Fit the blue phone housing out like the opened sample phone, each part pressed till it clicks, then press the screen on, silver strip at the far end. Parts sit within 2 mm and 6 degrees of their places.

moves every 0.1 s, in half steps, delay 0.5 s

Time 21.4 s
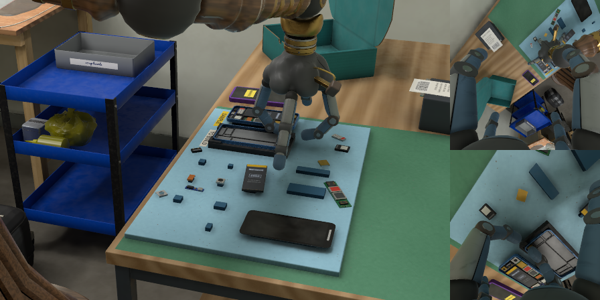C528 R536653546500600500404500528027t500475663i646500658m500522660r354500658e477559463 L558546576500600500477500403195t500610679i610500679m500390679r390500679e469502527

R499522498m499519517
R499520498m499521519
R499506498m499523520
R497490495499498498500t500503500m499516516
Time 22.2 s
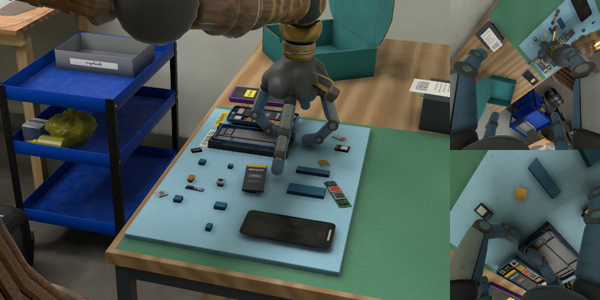C528 R535654546499600500404499528028t500472663i646500658m500521653r354500658e477561463 L558546575500600500477500403195t500610679i610500679m500390679r390500679e470503528

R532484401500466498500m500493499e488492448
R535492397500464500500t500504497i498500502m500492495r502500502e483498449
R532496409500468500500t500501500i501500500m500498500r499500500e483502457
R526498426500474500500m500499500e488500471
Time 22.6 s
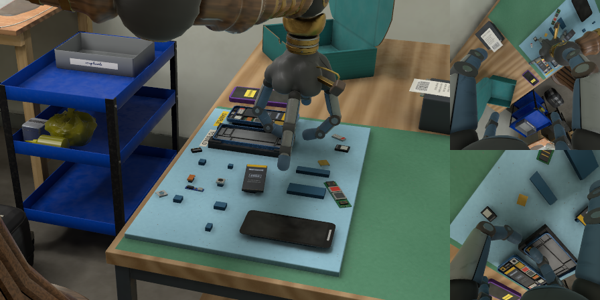C528 R537650543499600500403499524028t500479663i646500658m499527665r354500658e477558460 L559547576500600500477500403195t500610679i610500679m500390679r390500679e469503527

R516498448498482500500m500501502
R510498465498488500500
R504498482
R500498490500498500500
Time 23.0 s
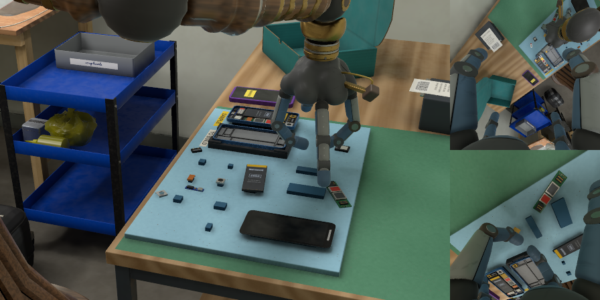C528 R545647519500600500400500495014t500483662i645500658m500516661r355500658e472555444 L559546575500600500477500403195t500610679i610500679m500390679r390500679e469502527

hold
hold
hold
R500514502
